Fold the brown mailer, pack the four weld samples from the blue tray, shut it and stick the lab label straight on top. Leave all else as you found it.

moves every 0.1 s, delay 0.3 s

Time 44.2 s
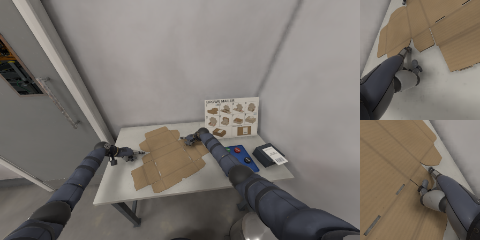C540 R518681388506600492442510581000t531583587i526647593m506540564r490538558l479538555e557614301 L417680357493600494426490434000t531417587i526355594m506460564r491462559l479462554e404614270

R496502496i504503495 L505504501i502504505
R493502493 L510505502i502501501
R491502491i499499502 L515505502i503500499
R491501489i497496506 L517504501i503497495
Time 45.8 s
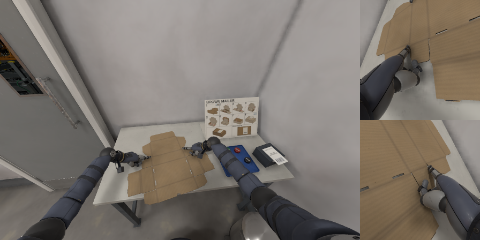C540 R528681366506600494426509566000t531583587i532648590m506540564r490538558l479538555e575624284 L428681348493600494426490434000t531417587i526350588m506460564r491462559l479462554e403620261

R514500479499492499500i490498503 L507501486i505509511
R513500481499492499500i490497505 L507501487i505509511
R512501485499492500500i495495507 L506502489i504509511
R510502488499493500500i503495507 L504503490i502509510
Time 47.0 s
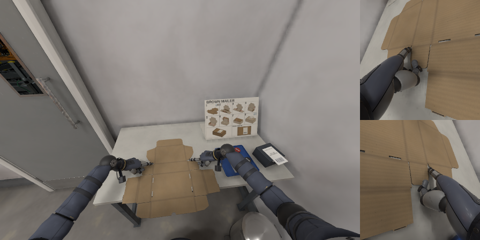C540 R539681350507600496413509548000t531583587i528646595m506540564r490538558l479538555e592624272 L435681338494600495426492434000t531417587i526355594m506460564r491462559l479462554e400623250

Ri495504495 Li503506507
Ri491503496 Li504506507
R499500501i491503496 Li505506507
Ri490500499e502505502 L499503499i505507508e498505503
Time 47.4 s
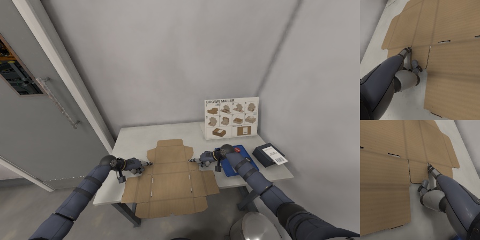C540 R539681349508600495413509547000t531583587i532649590m506540564r490538558l479538555e592624272 L434681338494600495426492434000t531417587i526355595m506460564r491462559l479462554e400623250

Ri494497504e504510502 Li504509509e496509503
Ri500496506e505512501 Li503508509e496511503
Ri507497505e503509501 L500504498i502507508e498509503
R501502500i510498503 L499505498i500507507e499506503
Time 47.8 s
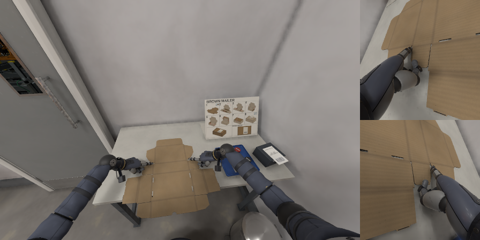C540 R539680349509599495412510547000t531583587i521650588m506540564r490538558l479538555e592622272 L434679338494600495426492433000t531417587i528355595m506460564r491462559l479462554e399621250

Ri510499502 Li499503503
Ri510498501 Li499501501
Li498503503
Ri504500499 Li499504505
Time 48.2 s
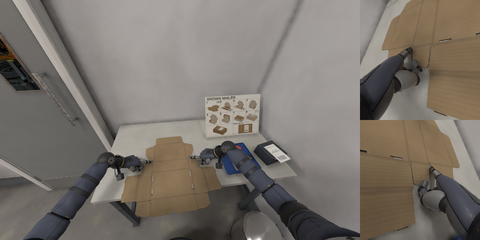C540 R539675350508600495412509547000t531583587i527648591m506540564r490538558l479538555e593622273 L435674338494600495426492433000t531417587i528356596m506460564r491462559l479462554e398621250

Ri499503495 Li499506506
R499494496i495504495 L499494501i500508509
R498475490i491504494 L497476501499501502500i501509510
R495466480500499499500i494502497 L491468505503503500500i502507508
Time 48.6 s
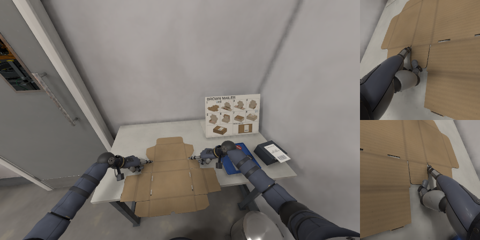C540 R539675350508600495413509548000t531583587i532647592m506540564r490538558l479538555e593622273 L434675337494600495426492434000t531417587i526354594m506460564r491462559l479462554e398621250

R491477464500499499500i499498503 L484478512509507496500i501499499
R489490453499499498500i503497505 L478493516513510494500i500495495
R487495450499498498500 L476502519514510494500i500494494
R487495450499498499500i502499502 L476505520514510494500
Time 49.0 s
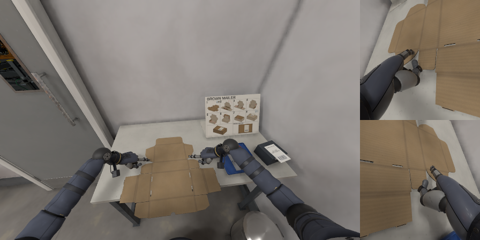C540 R538665343509599495412510547000t531583587i524649589m506540564r490538558l479538555e597621270 L432665339494600498423494436000t531417587i527363604m506460564r491462559l479462554e395619250

R487495450i501499502 L477505520514510493500i500499498
R488496450499498499500i500499501 L478504520515510493500i500498498
R487496450e504502474 L479504521515511494500i499499499
R487495450498498499500i500499501e502502473 L479504522514511494500i499500500
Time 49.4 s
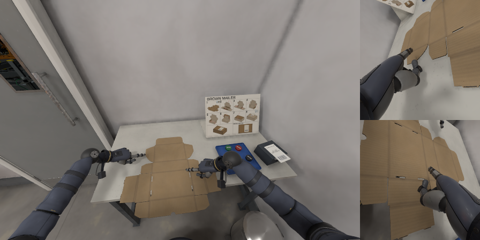C540 R533662321511599495411512545000t531583587i527646594m506540564r490538558l479538555e603621259 L422666348505598519415514450000t531417587i527357597m506460564r491462559l479462554e393618251

R488495450i500498502e501501474 L480503523514510494500i500501500
R489503455499499499500 L485503518512508495500i500500499
R492520463499499499500 L494504509507504497500i500500499
R496527474 L500504502
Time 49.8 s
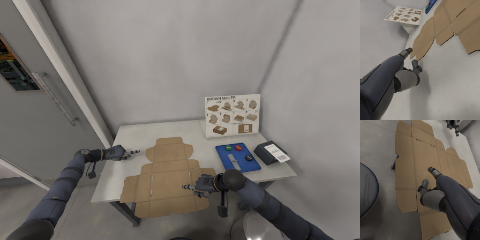C540 R527660299513599494411514542000t531583587i527645595m506540564r490538558l479538555e605622248 L414667358520591537411532469000t531417587i526356597m506460564r491462559l479462554e397617259

R499521487 L502505499501500500500i500500501
R500514497 L501505500
R500512501 L501505501500500499500
R500512501 L501504501
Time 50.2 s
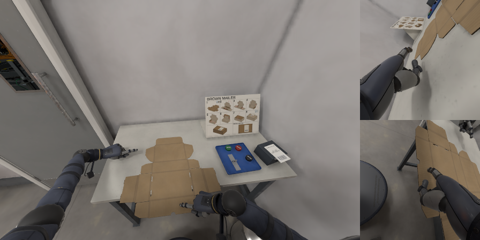C540 R524668285514599493410516541000t531583587i527643597m506540564r490538558l479538555e606622237 L411668362526586544411539477000t531417587i527357596m506460564r491462559l479462554e401613268

R500512500 L502504500501500499500
R500512500i499500501 L502504500501500499500
R500512501 L501505500501500498500
R500510501i499499502 L507504503
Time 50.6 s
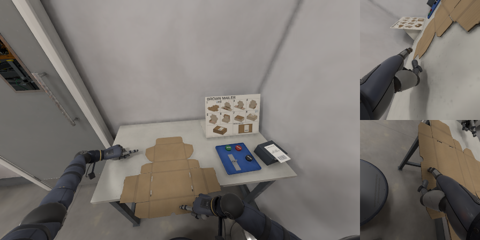C540 R524673285514599493410515541000t531583587i527644596m506540564r490538558l479538555e605622235 L412670362527585545411540477000t531417587i527356597m506460564r491462559l479462554e402613269

Ri500500499 L520503507500501499500
Ri501503495 L530502510500502499500
Ri502503495 L533501511501503498500
Ri503504495 L533502512
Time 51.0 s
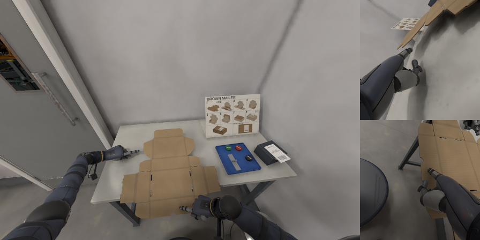C540 R524677285514599493410515541000t531583587i526644597m506540564r490538558l479538555e605622234 L415672363529584546412542478000t531417587i527356597m506460564r491462559l479462554e404613270

Ri503503495 L532502513501502499500
Ri502503495 L532502512501503498500
Ri500503496 L533501511i500499498
R500498500i497504495 L527501509500502499500
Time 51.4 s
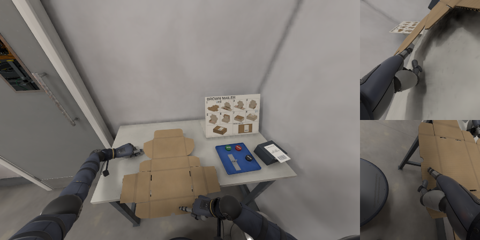C540 R524677285513599493410515541000t531583587i528646594m506540564r490538558l479538555e605622234 L429673368532583546412544481000t531417587i527356597m506460564r491462559l479462554e410614275

R500495500 L513500504i500500499
R500492499i499499501 L503499501i500501501
R500490498i500498503
R499486499500502500500
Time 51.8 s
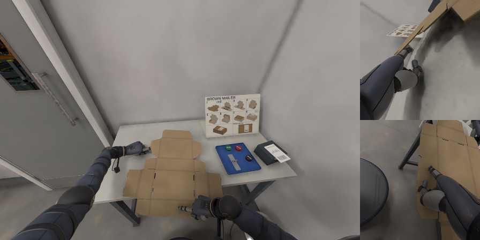C540 R524677285514599493410515541000t531583587i527648591m506540564r490538558l479538555e604622234 L441673372535582545413546485000t531417587i527356596m506460564r491462559l479462554e417612281

R497479502500508500500i500501499
R494476505500513500500i501500500
R490480507499515501500i500499500
R488487509498516501500 L499500500
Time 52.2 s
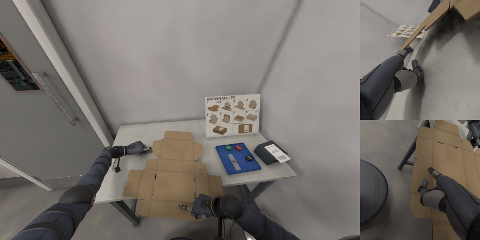C540 R524671285514599493411515544000t531583587i527646594m506540564r490538558l479538555e605622234 L442673372535582545413546485000t531417587i527357597m506460564r491462559l479462554e418612281

R486494510498517502500i500498502
R485497510498517503500
R484498510498517503500
R483498512498517503500
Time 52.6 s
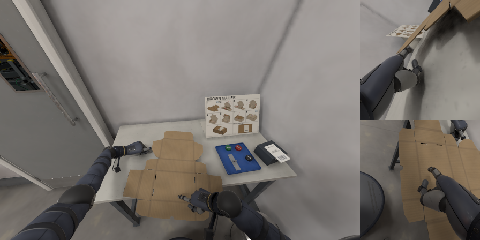C540 R520664288510599488424515563000t531583587i527645594m506540564r490538558l479538555e598627233 L441674372535582545413546485000t531417587i527357597m506460564r491462559l479462554e418611282

R482499513498517502500
R486501511499514502500
R493507506499508501500
R499513503
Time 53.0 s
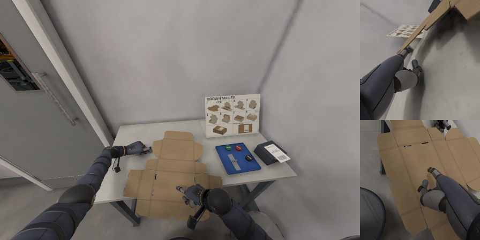C540 R512663293501599483442514580000t531583587i527644596m506540564r490538558l479538555e585633231 L441673372535582545413546485000t531417587i527357597m506460564r491462559l479462554e418611282

R501515502500501500500
R501514502501501500500
R501514502501501500500
R501514501500501500500
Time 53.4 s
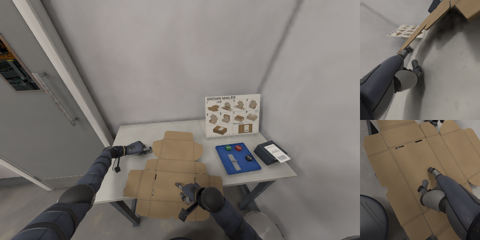C540 R509666295498598482450515586000t531583587i527644596m506540564r490538558l479538555e578635230 L442674372536582545413546485000t531417587i527357597m506460564r491462559l479462554e418611282

R501515501500501500500i499499502 Li500499499
R501514501i498497504
R501510501i496493509 Li500499499
R501507501497501498500i495493509 Li501499499
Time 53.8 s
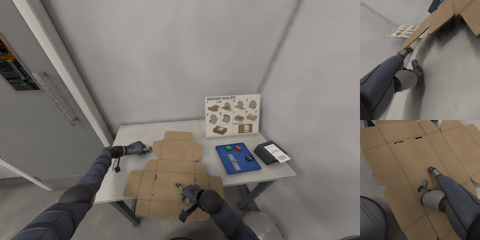C540 R509672297497599484452513587000t531583587i528646594m506540564r490538558l479538555e579635229 L441674372535582545413546485000t531417587i527358598m506460564r491462559l479462554e418611282

Ri494492510
Ri494496505 Li501498498
Ri493499501 Li500497497
Ri494502497 Li499497496
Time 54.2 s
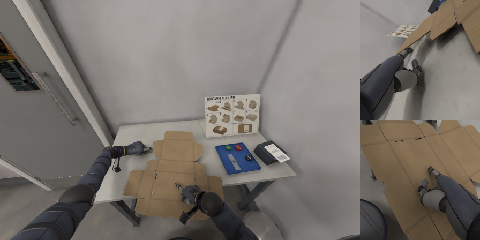C540 R509674297495599486452510587000t531583587i528646593m506540564r490538558l479538555e580634227 L441674373535582545413546485000t531417587i527358598m506460564r491462559l479462554e418611282

Ri494504495e492506504 L500499501i498497496e496507495
R502505501i495503495e492511505 Li498496495e495513492
Ri498501499e493515507 Li499496495e494518490
Ri501494509e494517508 Li502497495e493520490
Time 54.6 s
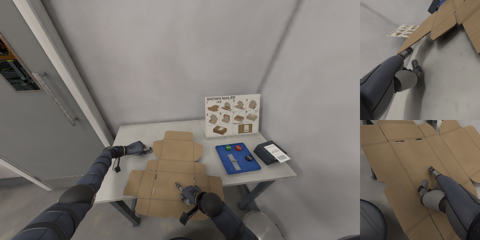C540 R509674297495599486452510587000t531583587i526649590m506540564r490538558l479538555e580634227 L442673373535582545413546484000t531417587i527356597m506460564r491462559l479462554e418611282

Ri504492512e494520509 Li504497495e493522490
Ri506492512e494522509 Li506497495e492524490
Ri506492511e493523510 Li506497495e492523491
R501504498i505491511e493523510 Le493522493
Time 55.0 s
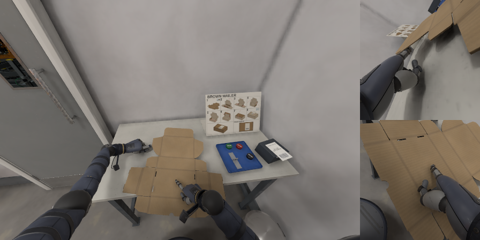C540 R509670297496599485452511587000t531583587i525652585m506540564r490538558l479538555e579635227 L441669373535582545413546484000t531417587i525354594m506460564r491462559l479462554e416614278

Ri503492511e493522511 Li501497495e493520494
Ri500492511e493520511 Li497496495e494517495
Ri497492511e493516510 L500500500i493496495e496514497
R500505498i494492511e494513509 Li491496494e497510498
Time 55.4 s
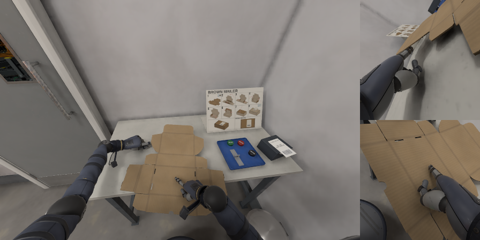C540 R509661298495599486453510588000t531583587i530649590m506540564r490538558l479538555e577635229 L442660372535582545413546484000t531417587i531355594m506460564r491462559l479462554e412615275

Ri493493510e495509508 Li491497494
R501506498i492493510 Li495498496
Li502502502
Ri494493509 Li508508510
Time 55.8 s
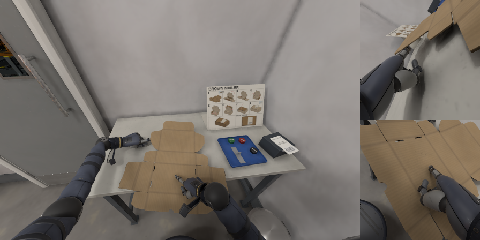C540 R509654298495599486453510588000t531583587i529649590m506540564r490538558l479538555e576636232 L442654372535582545413546485000t531417587i525352591m506460564r491462559l479462554e410615273

Ri496492511 Li509508510
Ri498492511 Li509506507
Ri500492511 Li508504504
Ri502493509 L501500500501500500500i505501501
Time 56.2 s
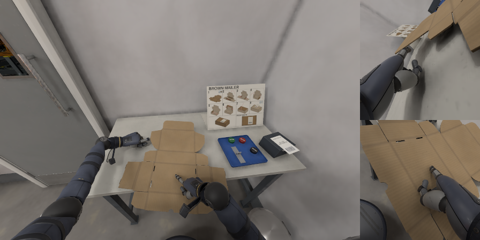C540 R509654297495599486452510587000t531583587i525649589m506540564r490538558l479538555e576636232 L441653372535582545413546484000t531417587i523355594m506460564r491462559l479462554e410615273

Ri503493509 L503500501501501500500i499496496
Ri503494507 L515497503501507498500i492491490
Ri502496505 L529493507501513496500i492490489
Ri501498503 L535489508501516496500i491491489
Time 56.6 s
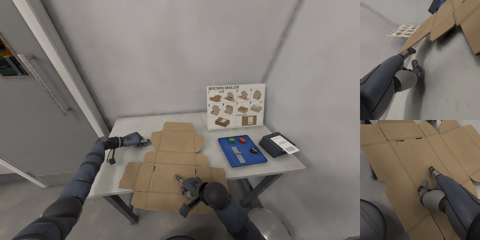C540 R509654298495599486452510587000t531583587i527648591m506540564r490538558l479538555e576636232 L442654372535582545413546485000t531417587i533363603m506460564r491462559l479462554e410615273

Ri500500501 L533486505501516497500i493493490
Ri498500500 L522480497500514498500i497497495
Ri496498504 L510474490500512500500i505498496
Ri493493511 L501473483501510502500i510500499
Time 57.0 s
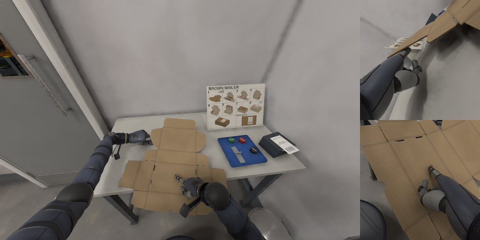C540 R509654297495599487453509588000t531583587i530649589m506540564r490538558l479538555e576636232 L454650375548579539414551502000t531417587i522353592m506460564r491462559l479462554e416610283

Ri492493511 L498475478501509503500i509504505
Ri492493511 L497478474502508504500i509508509
Ri492492511 L497479473504508505500i509506507
Ri494492511 L497482473506508507500i506504505e479506482
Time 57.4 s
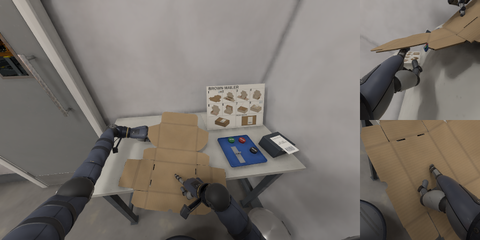C540 R509654297495599487452509587000t531583587i528651587m506540564r490538558l479538555e576636232 L458639369553579531415550517000t531417587i525352590m506460564r491462559l479462554e417607286

Ri496492511 L497485474508507509500i500504505
Ri498492511 L497489475510507510500i494501502
Ri499492511 L498492477511507510500i491495495
Ri501492511 L499496479511506511500i491491489
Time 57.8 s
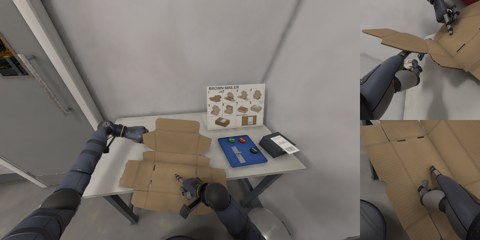C540 R509654297495599487452509587000t531583587i525650589m506540564r490538558l479538555e576636232 L457630357548582531413539530000t531417587i533360601m506460564r491462559l479462554e409611278

Ri500494508 L500500480510505512500i493492490
Ri500495506 L501502481510505512500i499493491
Ri499496505 L501503482510504511500i507495493
Ri497499502 L500507486507501509500i510499499
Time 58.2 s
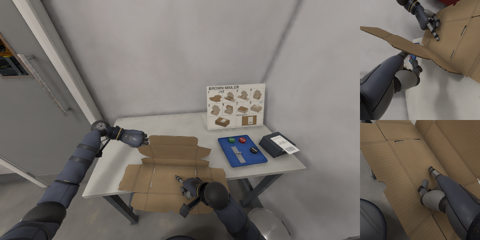C540 R509654297496599486452511587000t531583587i528647592m506540564r490538558l479538555e576636232 L455627349538583540411521541000t531417587i522358599m506460564r491462559l479462554e401612270

Ri496502498 L499511489502499507500i509502503
Ri495503495 L499512491500498507500i509509510
Ri495502497 L499512491501497507500i508509511
Ri494497504 L500512491501497506500i508510510
